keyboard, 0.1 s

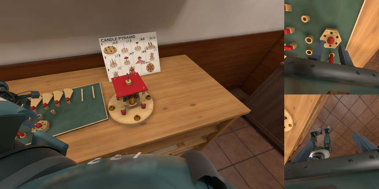R 402 21 138, 0 100 0, 92 0 -39, 110. L -514 475 286, 0 100 -1, 34 -1 -94, 40. Base. Head 23 46. Camera 556, 0 72 70, 100 0 0

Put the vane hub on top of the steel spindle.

L> a1 f5
